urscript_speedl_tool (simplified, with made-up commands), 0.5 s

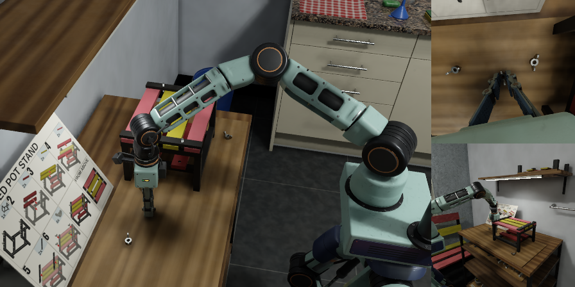R -139 1031 948, -1 100 -1, -4 1 100, 17. Base. Camera 1064, 3 64 77, 100 -5 0

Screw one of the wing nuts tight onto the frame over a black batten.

speedl(in_tool([-0.011, 0.014, -0.148, 0.00, 0.00, -0.59]), a=5)
rq_move(240)
set_base([0.000, 0.000, 0.000])
